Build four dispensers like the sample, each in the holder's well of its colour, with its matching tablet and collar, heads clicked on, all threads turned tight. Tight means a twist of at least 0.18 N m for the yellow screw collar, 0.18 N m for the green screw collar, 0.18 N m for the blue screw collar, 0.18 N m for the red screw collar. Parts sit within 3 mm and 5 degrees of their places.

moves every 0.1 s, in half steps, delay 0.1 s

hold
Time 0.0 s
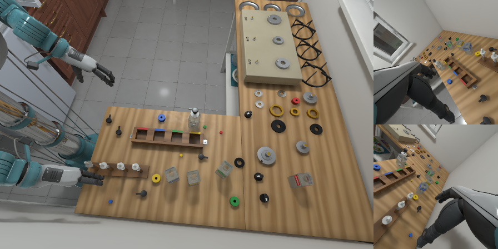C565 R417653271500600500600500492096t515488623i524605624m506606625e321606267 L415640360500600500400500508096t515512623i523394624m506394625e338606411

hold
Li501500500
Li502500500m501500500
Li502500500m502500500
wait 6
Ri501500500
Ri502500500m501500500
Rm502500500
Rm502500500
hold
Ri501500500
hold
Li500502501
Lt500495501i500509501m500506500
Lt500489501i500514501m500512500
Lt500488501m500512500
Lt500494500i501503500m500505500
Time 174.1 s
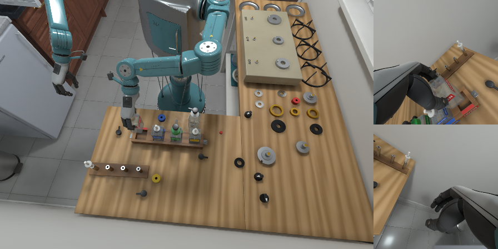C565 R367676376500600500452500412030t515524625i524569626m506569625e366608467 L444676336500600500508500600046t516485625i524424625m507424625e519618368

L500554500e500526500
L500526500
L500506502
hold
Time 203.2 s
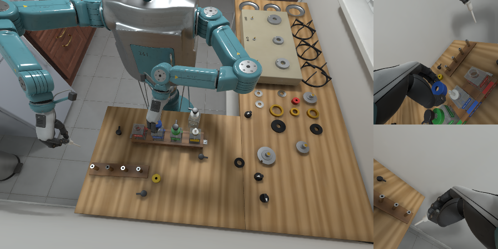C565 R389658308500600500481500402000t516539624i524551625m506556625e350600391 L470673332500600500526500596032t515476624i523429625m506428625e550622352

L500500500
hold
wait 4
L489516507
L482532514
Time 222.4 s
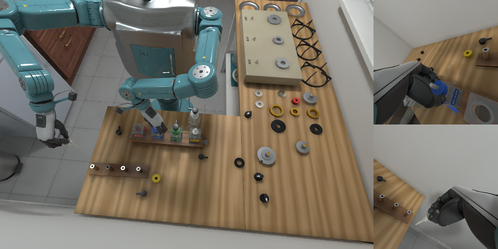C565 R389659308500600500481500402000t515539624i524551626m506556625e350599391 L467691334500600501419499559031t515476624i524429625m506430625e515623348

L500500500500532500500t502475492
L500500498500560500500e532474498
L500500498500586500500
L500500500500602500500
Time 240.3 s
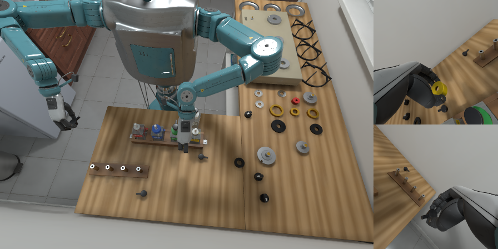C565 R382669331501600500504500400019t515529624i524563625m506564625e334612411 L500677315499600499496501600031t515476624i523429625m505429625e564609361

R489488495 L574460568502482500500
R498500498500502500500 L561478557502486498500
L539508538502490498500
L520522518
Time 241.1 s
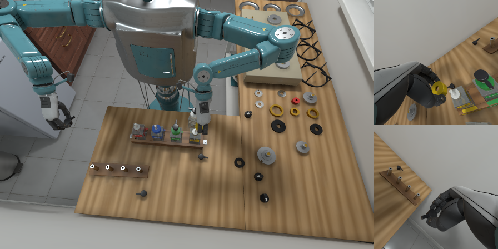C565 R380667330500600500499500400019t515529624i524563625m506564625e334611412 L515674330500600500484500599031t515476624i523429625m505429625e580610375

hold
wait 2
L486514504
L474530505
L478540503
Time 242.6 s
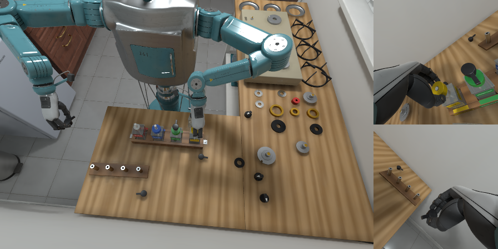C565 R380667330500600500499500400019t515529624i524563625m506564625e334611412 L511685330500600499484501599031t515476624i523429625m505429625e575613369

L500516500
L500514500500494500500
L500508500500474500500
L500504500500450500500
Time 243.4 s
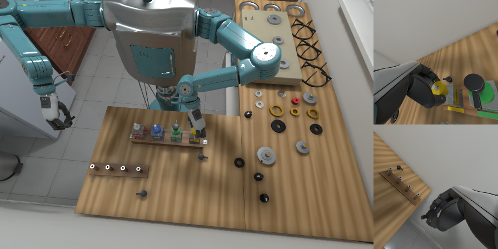C565 R380667330500600500499500400019t515529624i524563625m506564625e334611412 L511688330500600499443500582031t515476624i523429625m505429625e565615360

L500500500500438500500e453506475
L498502500502442500500
L500504500500464500500
L500508500500488500500
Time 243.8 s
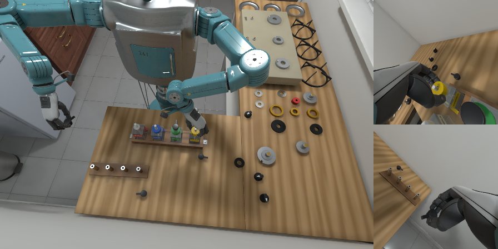C565 R380666330500600500499500400019t515529624i524563625m506564625e334611412 L511688330500600500415500553031t515476624i523429625m505429625e556617355

L500506500
L500502500
hold
hold
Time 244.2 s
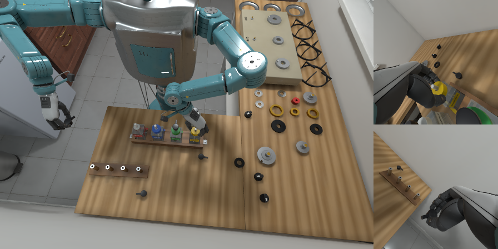C565 R380667330500600500499500400019t515529624i524563625m506564625e334611412 L511689330500600500410500544031t515476624i523430625m505429625e555618354

L500502500500528500500
L500502500500560500500
L502502500500586500500e554484532
L502502502500604500500i499514497m501513496
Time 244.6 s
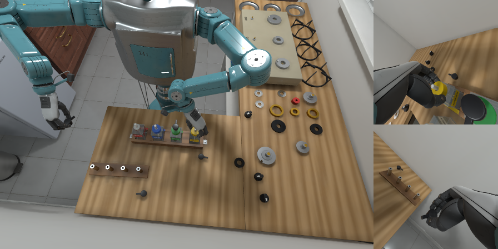C565 R380667330500600500499500400019t515529624i524563625m506564625e334611412 L511689330500600500427500568031t515476624i523430625m505429625e559617356

L500502502500612500500e590492566
L500502502500614500500
L502502504500612500500
Re500502500 L502502502500608500500e568504579
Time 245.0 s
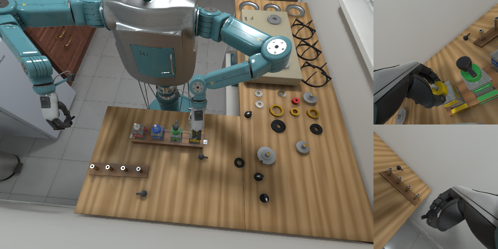C565 R380666330500600500499500400019t515529624i524563625m506564625e334611412 L511689330501600500501500600031t515476624i524430626m507429625e576615369

L502502502500594502500
L502502502502578502500
L502504500502568500500
L502504500500564500500
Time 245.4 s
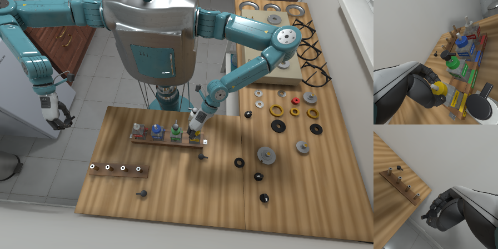C565 R380667330500600500499500400019t515529624i524563625m506564625e334611412 L512689331500600500562500578031t515476624i524430626m507429625e586616382

Ri498491497 L502502498500562500500e498500496
L502502498500558500500e499520490
Re500498500 L500502500500558500500e499534490
L500502500500568498500e489544479
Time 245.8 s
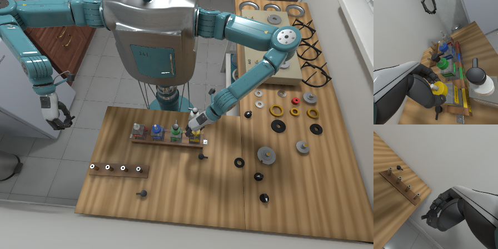C565 R380667330500600500499500400019t515529624i524563625m506564625e334611412 L512690330500600499590501544031t515476624i524430626m507429625e586616382

L500502500500582498500
L500502500500592500500
L500502500500602500500
L500502500500612500500
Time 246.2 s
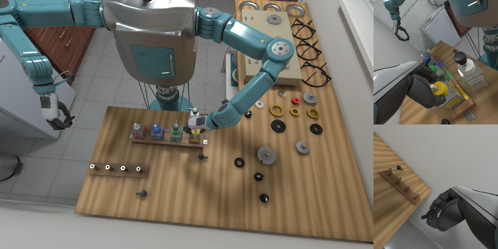C565 R380667330500600500499500400019t515529624i524563625m506564625e334611412 L512690330500600500599500483031t515476624i524430626m507429625e582623375

L500502498500616498500
L500502498500614498500e416504433
L500502498500614498500
L500502498498610498500t503475492i497513496e420488453
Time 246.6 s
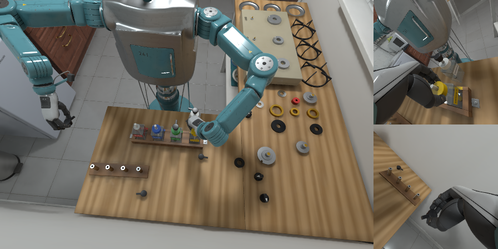C565 R380667330500600500499500400019t515529624i524563625m506564625e334611412 L512690330499600500552501415031t515476624i524430626m507429625e567626361

L500502498498594498500
L500502498498572498500t502482495i498509497m500509497
L500502500500542498500t500495499i501503499m500503499
L502502500500516498500t499500500i501500500m500499500e489494495
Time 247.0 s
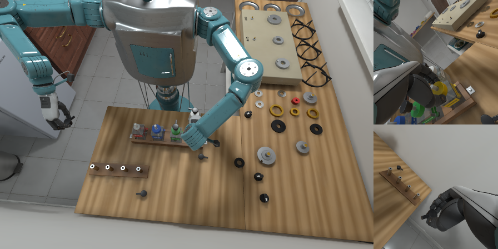C565 R380667330500600500499500400019t515529624i524563625m506564625e334611412 L511690330499600500492500400032t516477624i523430625m507429625e554624353

L502502500500506500500t499501500i501499501m500498500
L500502498498504500500t499501500i500498500m500498500
Lt500502500i500498500m500498500
L500500500t500506500i500494500m500494500
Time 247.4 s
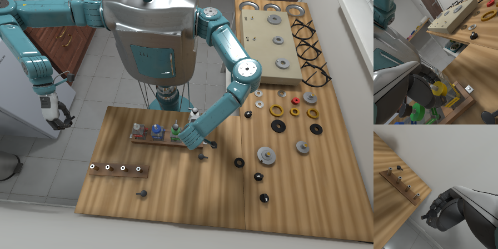C565 R380667330500600500499500400019t515529624i524563625m506564625e334611412 L512690330499600500487500401037t515479624i524428625m507427625e552624353

Lt500509500i500491500m500490500
Lm500493500
Lm500497500
hold
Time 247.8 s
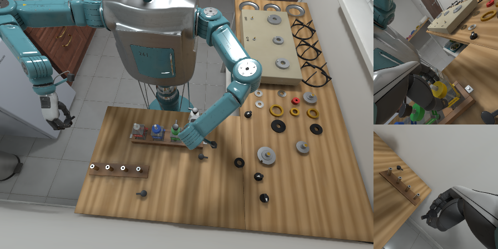C565 R380667330500600500499500400019t515529624i524563625m506564625e334611412 L512690330500600500487500401052t515487624i524420625m507418625e552624353

L500500500500494500500
L500500502500470500500
L500500502500442500500
L500500502500414500500e554500528
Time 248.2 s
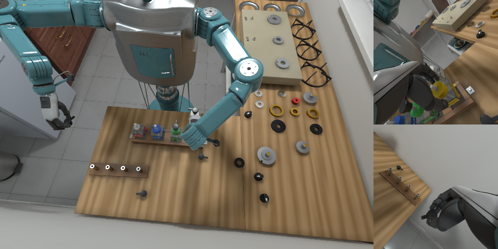C565 R380667330500600500499500400019t515529624i524563625m506564625e334611412 L511690330500600499503499400054t515488624i524419625m507418625e554624353

L500500500500396502500
L500500500500390502500e578498549
L500500500502388502500
L500500500500388502500e578494565
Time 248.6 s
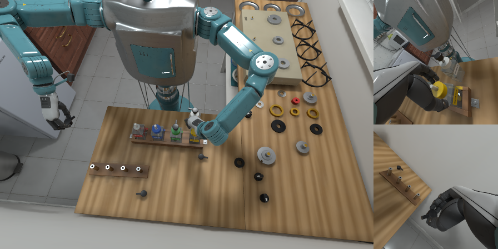C565 R380667330500600500499500400019t515529624i524563625m506564625e334611412 L511690330500600499571499430055t515488624i524419625m507418625e567624361

L502500500500390500500
L500500502500396502500
L500500500500402502500e545486555
L500500500500414502500
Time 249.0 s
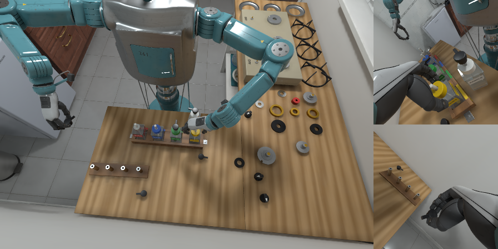C565 R380667330500600500499500400019t515529624i524563625m506564625e334611412 L512691330500600500600500502055t515488624i524419625m507418625e582623375

L500498500500426502500
L498500502500430500500e517502526
L498500502500430500500e512516519
L500500500500428500500e507526511
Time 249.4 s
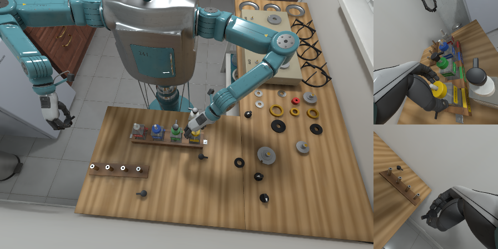C565 R380666330500600500499500400019t515529624i524563625m506564625e334611412 L511690330500600500583500555055t515488624i524419625m507418625e587621382

L502500498500426500500
L500500498500420500500
L500500498498410500500
L500500496498402500500e461504442
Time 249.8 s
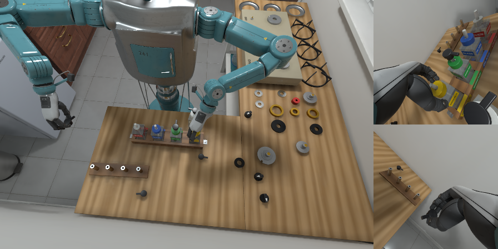C565 R380667330500600500499500400019t515529624i524563625m506564625e334610412 L512691331501600501540499592055t515488624i524419625m507418625e587625382

L500500496500396502500
L500498498500390500500
L500500500500386498500e410512418
L498502500500386498500e407504426
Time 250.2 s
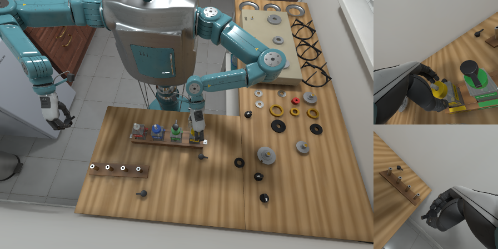C565 R380667330500600500499500400019t515529624i524563625m506564625e334611412 L512690330499600500463500593055t515488624i524419625m507418625e576627368

L498502500502388500500e406476439
L500500500502392500500t500496500i500504500m500504500e410448450
L500498500502408498500t500495500i499502500m500502500e428444466
L500498500502430498500t501488499i499505500m499505499e445456480
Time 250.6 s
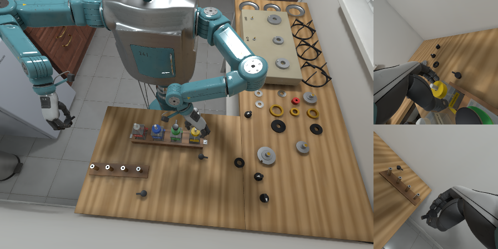C565 R380667330500600500499500400019t515529624i524563625m506564625e334611412 L511691330499600500407500537051t515486624i524420625m507420625e557623355

L500498500500458500500t500496500i500505500m500505500e471472491
L502500500500482500500t500493500i500509500m500510500e488482497
L500500500500494500500t499500500i500502500m500503500
L500500500500496500500t500489498i499504499m500503499e492488499
